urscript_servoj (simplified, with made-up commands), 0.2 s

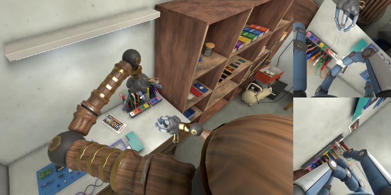R joints 1 -27 -17 112 14 -21 -23, 546 -12 136, 84 36 -41, 38 15 91, 0, tips 0 33 117, 17 0 179, 0 -8 151, -18 0 179. L joints 39 70 -81 113 78 -98 67, 607 74 413, -1 -14 -99, -100 7 0, 10, tips 0 15 161, 129 0 171, 0 -15 161, -128 0 172. Torso joints 642. Base. Camera 138 368 1020, 55 -38 -74, -59 -81 -3
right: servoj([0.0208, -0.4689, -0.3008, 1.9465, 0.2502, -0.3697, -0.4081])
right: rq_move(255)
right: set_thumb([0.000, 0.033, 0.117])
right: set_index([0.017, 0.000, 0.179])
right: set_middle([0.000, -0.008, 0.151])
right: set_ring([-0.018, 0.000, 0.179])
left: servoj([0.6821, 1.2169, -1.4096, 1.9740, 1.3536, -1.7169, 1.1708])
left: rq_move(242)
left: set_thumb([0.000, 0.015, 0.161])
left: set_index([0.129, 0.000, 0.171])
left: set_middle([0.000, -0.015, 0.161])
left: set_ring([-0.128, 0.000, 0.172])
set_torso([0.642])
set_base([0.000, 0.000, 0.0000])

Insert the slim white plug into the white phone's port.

right: servoj([-0.0875, -0.3963, -0.2365, 1.8046, 0.3577, -0.2155, -0.4404])
right: set_thumb([0.000, 0.035, 0.122])
right: set_middle([0.000, -0.021, 0.139])
right: set_ring([-0.018, 0.001, 0.179])
left: rq_move(255)
left: set_thumb([0.000, 0.002, 0.151])
left: set_middle([0.000, 0.005, 0.145])
set_base([0.000, 0.000, 0.0001])
